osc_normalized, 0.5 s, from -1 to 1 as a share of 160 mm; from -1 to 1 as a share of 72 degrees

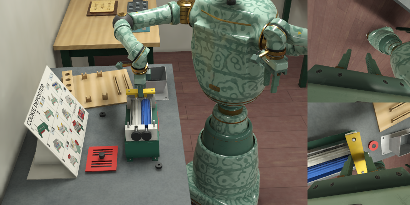R 464 -163 166, -16 -16 -97, -69 -68 23, 32. L 312 348 327, -1 1 -100, -52 -85 0, 42. Base. Camera 1516 937 1125, -60 -58 -56, -69 73 -2

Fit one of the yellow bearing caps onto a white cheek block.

[0.003, 0.005, -0.051, 0.003, 0.005, 0.000, 0.64, 0.000, 0.000, 0.000, 0.000, 0.000, 0.000, 0.23, 0.000, 0.000, 0.000]
